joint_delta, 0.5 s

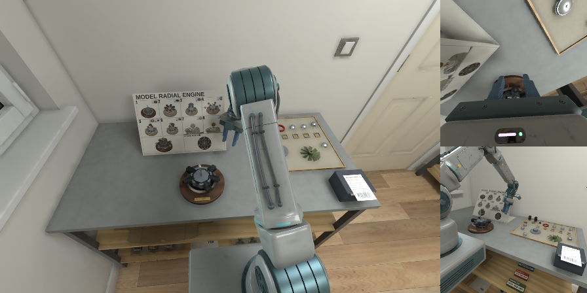R joints -10 49 -14 82 23 66 25, 610 49 124, -23 18 -96, -62 -78 0, 40. Torso joints 518. Base. Head -5 48. Camera 2 143 768, 67 -6 -74, -9 -100 0

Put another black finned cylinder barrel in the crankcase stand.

R479501448511421208372500 B500500500 E500500
